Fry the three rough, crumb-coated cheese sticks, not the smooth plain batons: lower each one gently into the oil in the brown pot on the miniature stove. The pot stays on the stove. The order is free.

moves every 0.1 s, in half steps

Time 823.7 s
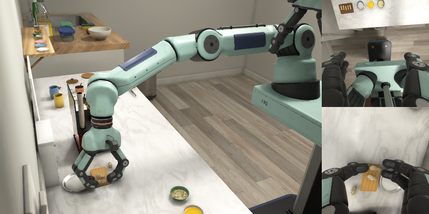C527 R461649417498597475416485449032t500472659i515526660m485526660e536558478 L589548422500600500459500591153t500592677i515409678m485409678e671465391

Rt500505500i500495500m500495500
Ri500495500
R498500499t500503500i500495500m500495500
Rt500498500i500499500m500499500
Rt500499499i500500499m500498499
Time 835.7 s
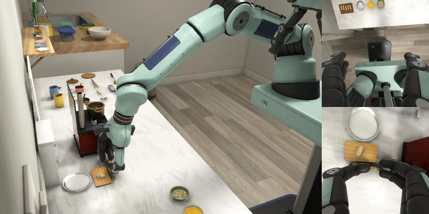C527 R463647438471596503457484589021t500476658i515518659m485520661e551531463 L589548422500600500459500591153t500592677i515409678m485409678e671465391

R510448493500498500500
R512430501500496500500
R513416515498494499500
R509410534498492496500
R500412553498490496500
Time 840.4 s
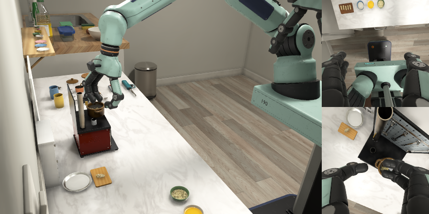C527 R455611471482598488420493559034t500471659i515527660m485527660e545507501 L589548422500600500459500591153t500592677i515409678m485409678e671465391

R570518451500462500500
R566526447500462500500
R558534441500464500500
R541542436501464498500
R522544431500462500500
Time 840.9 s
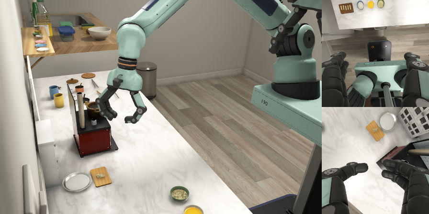C527 R471619456487598483404492528034t500471659i515527660m485527660e548504499 L589548422500600500459500591153t500592677i515409678m485409678e671465391

R499542432500462500500
R487540432500464500500
R477536432499464502500
R471534433499464502500
R467534437499466502500
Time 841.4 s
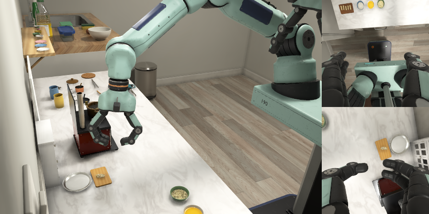C527 R467630437493598480401492493034t500471659i515527660m485527660e541521490 L589548422500600500459500591153t500592677i515409678m485409678e671465391

R466536442499468502500
R470538450499472502500
R476538459499476502500
R480538470499482502500
R486538479497490500500
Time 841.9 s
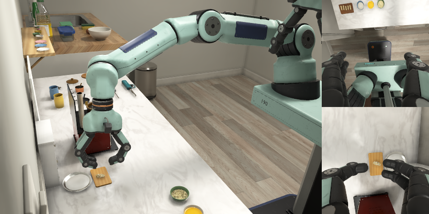C527 R461640424499598479405492469034t500471659i515527660m485527660e536547481 L589548422500600500459500591153t500592677i515409678m485409678e671465391

R491530488499494502500
R495514496
R500502500499500502500
hold
R500498500
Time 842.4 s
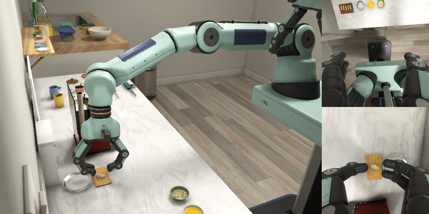C527 R460644423499597478406491466034t500471659i515527660m485527660e536552480 L589548422500600500459500591153t500592677i515409678m485409678e671465391

hold
hold
R498498499
R498498499
hold
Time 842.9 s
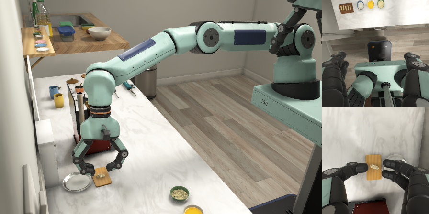C527 R459644423499597478406491466034t500471659i515527660m485527660e536553480 L589548422500600500459500591153t500592677i515409678m485409678e671465391

hold
R500514500
R497528500500498500500
R497530500
R500522500
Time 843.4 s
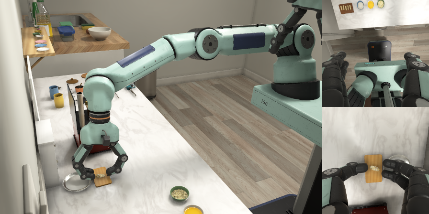C527 R459649423499597478407491465034t500471659i515527660m485527660e536557479 L589548422500600500459500591153t500592677i515409678m485409678e671465391

R500510500
R500504500
hold
hold
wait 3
R502500501
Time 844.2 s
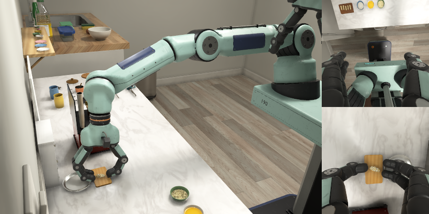C527 R459650423499597478407491466034t500471659i515527660m485527660e535558479 L589548422500600500459500591153t500592677i515409678m485409678e671465391

hold
hold
hold
Rt500504500i500496500m500497500
Rt500506500i500495500m500493500
Ri500495500m500495500
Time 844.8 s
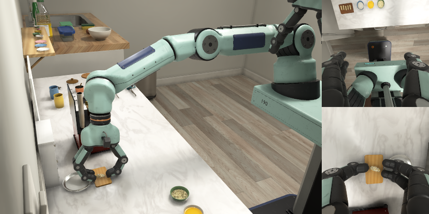C527 R459650423499597478407491466029t500474659i515525660m485525660e535558479 L589548422500600500459500591153t500592677i515409678m485409678e671465391

Rt500504500i500495500m500495500
Ri500495500m500495500
Rt500502500i500495500
Rt500503500
Rt500500499i500500499m500499499
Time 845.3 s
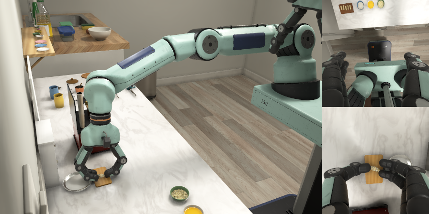C527 R459650423499597478407491466019t500477659i515518660m485519660e535558479 L589548422500600500459500591153t500592677i515409678m485409678e671465391

hold
R500502500
Rt500502499i500498500m500497499
hold
hold
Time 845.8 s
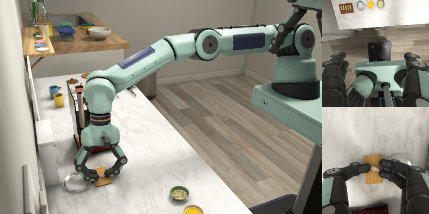C527 R459650423499597478407491466019t500477658i515518659m485519660e535558479 L589548422500600500459500591153t500592677i515409678m485409678e671465391

R502490501
R502480504500502500500
R506466509498508499500
R511456518498512499500
R518450529500518500500
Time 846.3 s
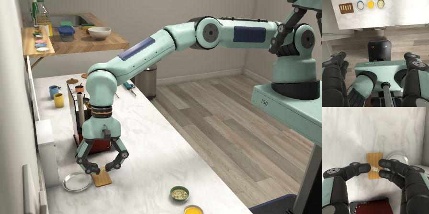C527 R460643425498597477405491470018t500477658i515516659m485519660e535547482 L589548422500600500459500591153t500592677i515409678m485409678e671465391

R523452535500524500500
R527454543498528499500
R528454552500532497500
R528456556500534497500
R528458556498534499500
